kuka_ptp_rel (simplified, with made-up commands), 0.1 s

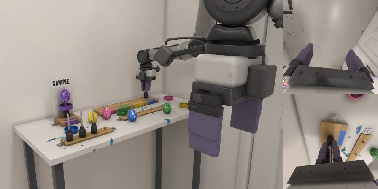R joints -24 26 60 69 34 -81 -96, 47 -716 78, -1 0 -100, -54 84 0, 13. L joints 38 51 -58 116 -123 92 -18, 421 254 262, 1 -1 -100, -96 -29 -1, 94. Torso joints 634. Base. Camera 665 493 396, -43 -87 -25, -90 44 0

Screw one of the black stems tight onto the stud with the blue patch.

R: PTP_REL {A1 -1.13, A2 0.70, A3 -1.27, A4 -0.16, A5 1.76, A6 0.85, A7 -5.72}
R: GRIP(0.0)
